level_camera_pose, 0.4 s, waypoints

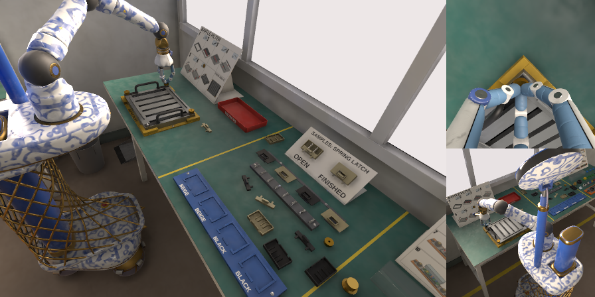R -269 614 1237, 0 100 1, 74 0 -67, 1, tips 0 -9 145, 8 4 145, -7 5 145. Base. Camera 677, 4 66 75, 100 -6 0
R433653559500600501574500433001t500500500i500500500m500500500 B500500500

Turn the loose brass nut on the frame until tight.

R433654559501600501501501400010t500495503i503502502m496501502
